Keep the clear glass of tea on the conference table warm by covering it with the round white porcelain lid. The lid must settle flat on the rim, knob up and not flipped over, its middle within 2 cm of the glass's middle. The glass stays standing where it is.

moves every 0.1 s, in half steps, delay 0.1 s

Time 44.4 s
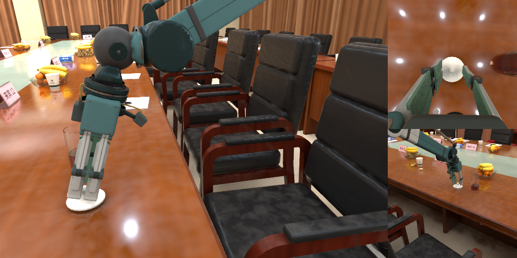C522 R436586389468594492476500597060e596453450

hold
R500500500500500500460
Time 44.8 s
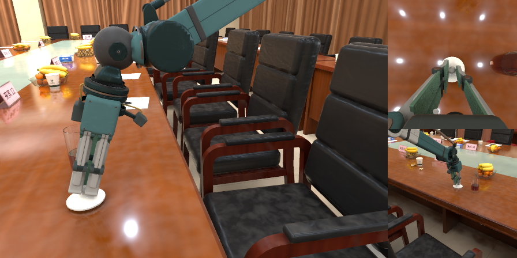C522 R436586388468594492476500597020e596453450

hold
hold
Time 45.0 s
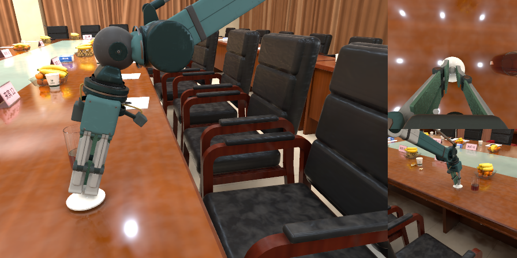C522 R436586389468594492476500597019e596453450

hold
R500498500
R500484500
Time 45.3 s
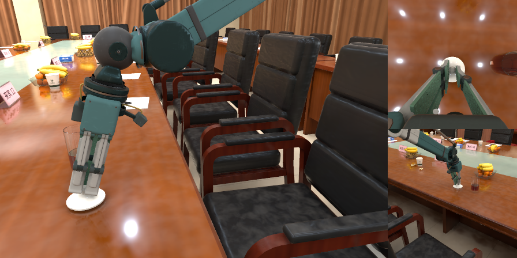C522 R436586388468594492476500597019e596453450

R500466500
R500446500
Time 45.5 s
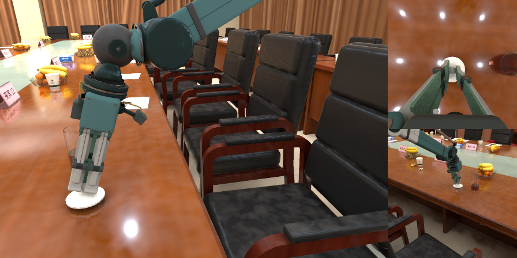C522 R436583389468594492476500597019e596452450

R500430500
R502414500
